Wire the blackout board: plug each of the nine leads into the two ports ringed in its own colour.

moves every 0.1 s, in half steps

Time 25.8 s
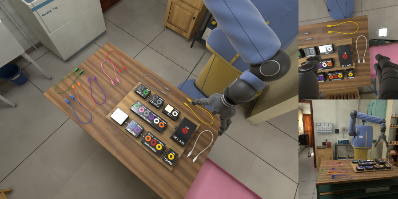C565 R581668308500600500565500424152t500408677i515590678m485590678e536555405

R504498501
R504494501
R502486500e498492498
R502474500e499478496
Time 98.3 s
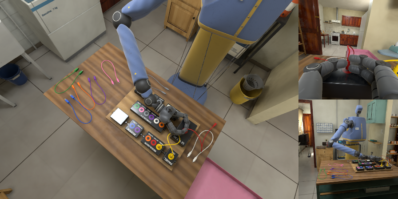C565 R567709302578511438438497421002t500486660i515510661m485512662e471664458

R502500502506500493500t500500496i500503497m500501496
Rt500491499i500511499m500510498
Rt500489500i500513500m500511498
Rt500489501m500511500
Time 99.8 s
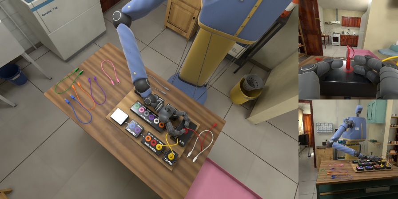C565 R566709303579510439439500421026t500476659i515523660m485525661e471664459

R468498526m500499501
R463486533498500502500m500499500
R465460530487496514500m500498500
R476432520474492527500m500498499e463440511
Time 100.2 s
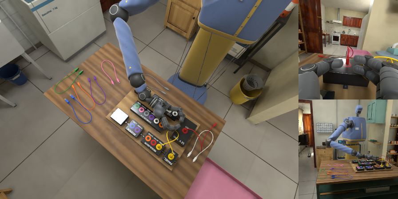C565 R558703309579511440440491420025t500476659i515523660m485524661e467659465

R492412509458484545500e459420492
R504402503443476558500e460410476
R524414503438468563500e469412461
R544434505435464566500e478418449
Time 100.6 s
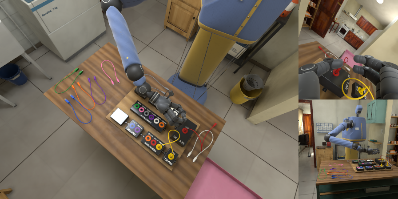C565 R561686310582522448470439427024t500476659i515523660m485523660e459642461

R566458507436458564500e488430436
R582478511436454563500e497438424
R594490511437450559500
R596494511439446557500
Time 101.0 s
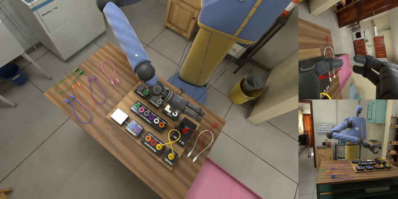C565 R578683312585537462524410464024t500476659i515523660m485523660e458628446

R597494514440442555500
R593492513441438551500e526428395
R591494513441436549500e532422392
R594492511439432549500e544420384
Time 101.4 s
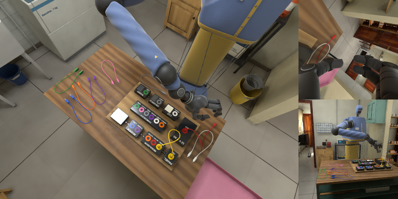C565 R597683315581555479559423524024t500476659i515523660m485523660e463614424

R591496513442430545500e552418386
R589494512444426544500e562412386
R584494511447426540500e571406384
R580494510447422540500
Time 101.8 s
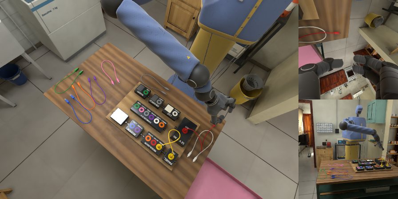C565 R613682317571570492552457574024t500476659i515523660m485523660e476596400

R569506510451420539500
R560516508455418540500
R545540507461416541500e618408400
R530560504465416542500e629418406
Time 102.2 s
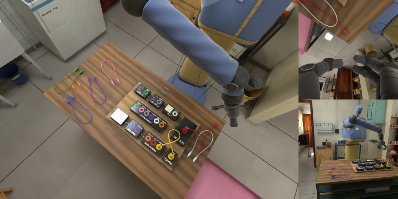C565 R624688319550587502504496600024t500476659i515523660m485523660e497577378

R516580503471416541500e628460414
R509592504477420540500e622498423
R505590503487430534500
R504578503492442529500
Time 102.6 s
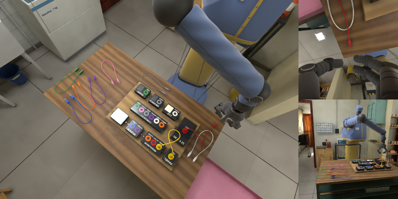C565 R625708320519598508442504582024t500476659i515523660m485523660e523571362

R504560503496462520500
R505536505500482510500
R501516504
hold
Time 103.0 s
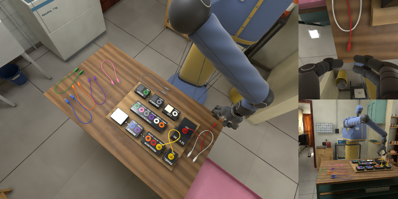C565 R625716320511599510432500573024t500476659i515523660m485523660e534572357

hold
R504498501
hold
hold
